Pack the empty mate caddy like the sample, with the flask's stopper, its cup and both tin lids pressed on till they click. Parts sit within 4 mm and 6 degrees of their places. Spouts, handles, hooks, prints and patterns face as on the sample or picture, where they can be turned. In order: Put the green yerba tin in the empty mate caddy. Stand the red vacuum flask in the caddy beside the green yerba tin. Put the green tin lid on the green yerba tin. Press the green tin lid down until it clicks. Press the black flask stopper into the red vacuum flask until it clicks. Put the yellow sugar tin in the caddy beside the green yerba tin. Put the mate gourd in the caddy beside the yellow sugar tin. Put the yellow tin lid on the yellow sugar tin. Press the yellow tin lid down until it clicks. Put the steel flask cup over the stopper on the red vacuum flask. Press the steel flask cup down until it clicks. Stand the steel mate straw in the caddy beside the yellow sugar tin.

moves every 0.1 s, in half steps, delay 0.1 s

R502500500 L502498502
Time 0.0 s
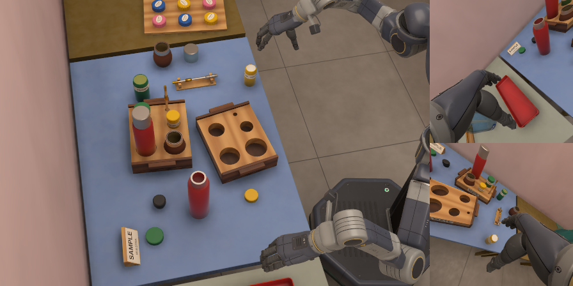C557 R554847573500600500400500501096t515488623i521606624m504606625r487607622l472604602e621839625 L549844392500600500600500499096t515512623i521394624m504394625r487393622l472396602e625851392

B502499504
B507495513
B514491526
B521487538
R496502504 B528483549
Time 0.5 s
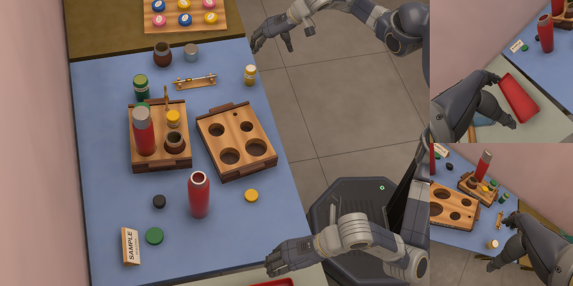C557 R547847569500600500400500495096t515488623i521606624m504606625r487607622l472604602e613839624 L552844388500600500600500505096t515512623i521394624m504394625r487393622l472396602e626851392

B533480558
B537478566
B540477571
B542476575
B543476576
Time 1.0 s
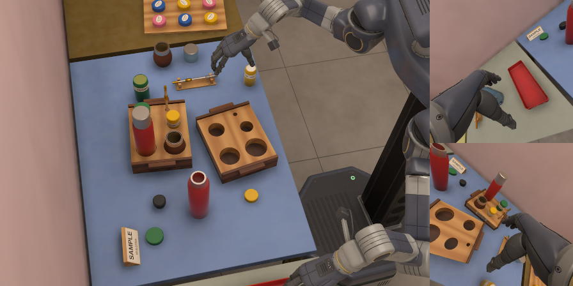C557 R515847548500600500404500472096t515488623i521606624m504606625r487607622l472604602e569839618 L563844374500600500596500529096t515512623i521394624m504394625r487393622l472396602e634851395

B542476574
B539477569
B535479563
B531482556
B525485546
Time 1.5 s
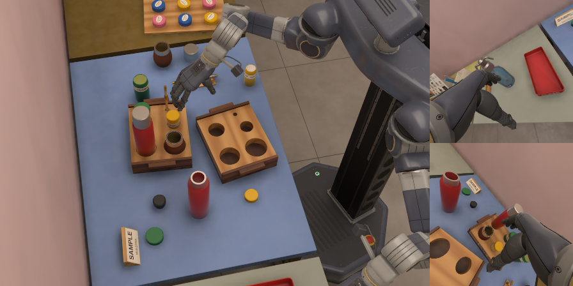C557 R487847517501600500415500447096t515488623i521606624m504606625r487607622l472604602e520839598 L580844361500600500585500553096t515512623i521394624m504394625r487393622l472396602e643851400

B519488535
B512492522
B505496510
hold
hold
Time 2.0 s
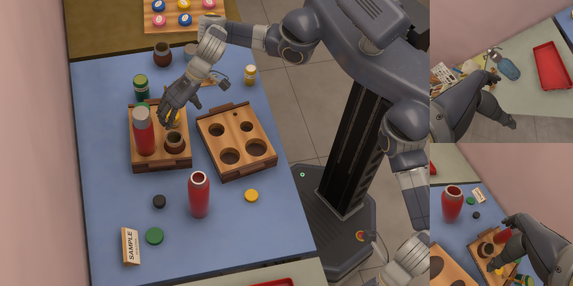C557 R479847504500600500420500440096t515488623i521606624m504606625r487607622l472604602e501839585 L586844358500600500580500560096t515512623i521394624m504394625r487393622l472396602e647851403

hold
hold
hold
hold
hold
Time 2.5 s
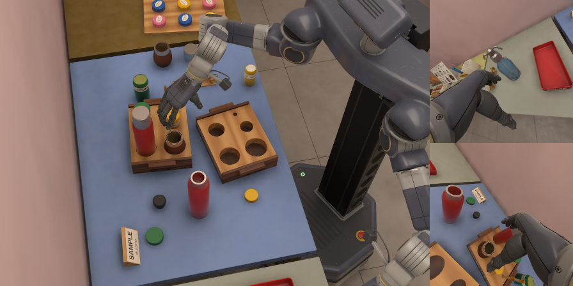C557 R480847504500600500420500440096t515488623i521606624m504606625r487607622l472604602e502839585 L587844358500600500580500560096t515512623i521394624m504394625r487393622l472396602e647851403

hold
Re500490506
Re502466522
Re504446532
Re506440532
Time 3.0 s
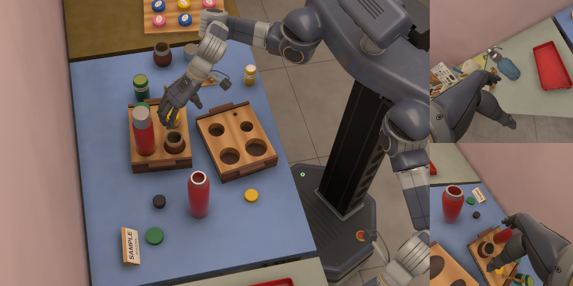C557 R480847504500600500420500440096t515488623i521606624m504606625r487607622l472604602e502836587 L587844358500600500580500560096t515512623i521394624m504394625r487393622l472396602e647851403

Re510434533
Re510444523
hold
hold
hold
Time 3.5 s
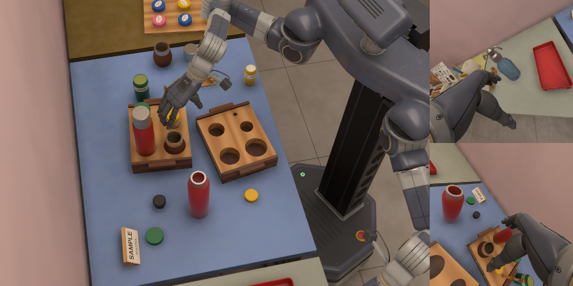C557 R480847504500600500420500440096t515488623i521606624m504606625r487607622l472604602e504822594 L587844358500600500580500560096t515512623i521394624m504394625r487393622l472396602e647851403

hold
Rr500497501
Ri501500500m501500500r500476499l501488505
Ri502500500m502500500r501442481l504457504
Ri502500500r502441455l507438480
Rr502465451l505452456
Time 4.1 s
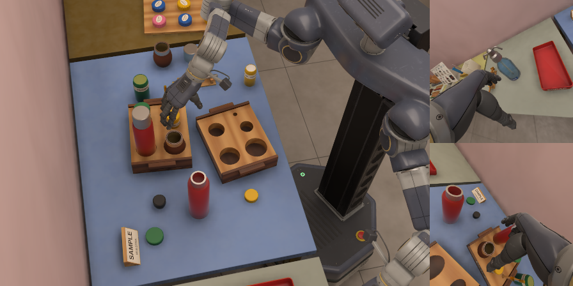C557 R480847504500600500420500440096t515488623i523605624m505606625r488560612l474572609e504822594 L587844358500600500580500560096t515512623i521394624m504394625r487393622l472396602e647851403

Rr501491469l502480458
Rr501499490l501499479
Rr501500498l501501495
R500500506t500505501i500491501m500494500r500501496l501501496
R495502516500496500500t500512501i500485501m500488500e511500517
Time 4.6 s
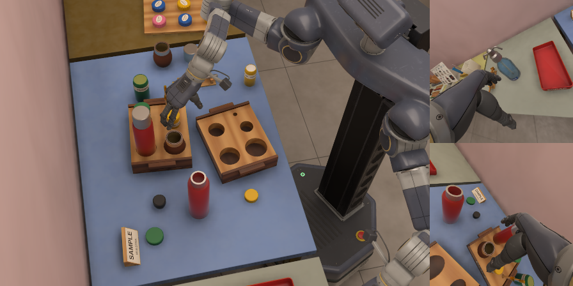C557 R480847504500600500420500440096t515488623i523605624m506606625r490540570l479538562e504822594 L587844358500600500580500560096t515512623i521394624m504394625r487393622l472396602e647851403

R487506535500494500500t500512501i501487500m500488500e522512530
R476514562500490500500t500511500i501496500m500489500r500500499e540530547
R466520581500488500500t500505500i500498500m500495500
R459522591500488500500i500497500m500499500
R455524594500488500500t500508500i499494500m500497500r500500498l500500499
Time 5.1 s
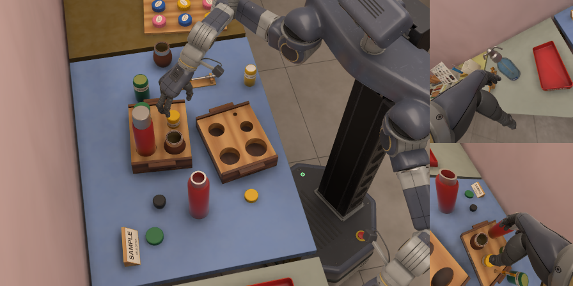C557 R473851518500600500425500434072t515503624i524590625m506590625r490540566l479539559e512828604 L587844358500600500580500560096t515512623i521394624m504394625r487393622l472396602e647851403

R453526594500490500500t500501500i500499500m500499500r500500499l500500501e553536538
R451528592500490500500i500502500r500500501l500500501e546528531
R449528592500492502500r500500501e535526517
R446528590500494502500i500501500e525522510
R446532586e516518505
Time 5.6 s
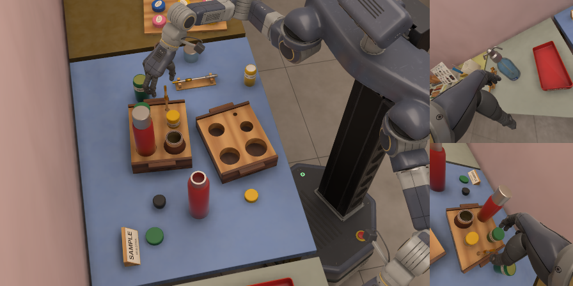C557 R459858544500600500431500427069t515505624i524589625m506589625r490540566l479539560e526838613 L587844358500600500580500560096t515512623i521394624m504394625r487393622l472396602e647851403

R444536582e506514500
R440540579e498512494
R441546571e491510491
R448550556
R461550539
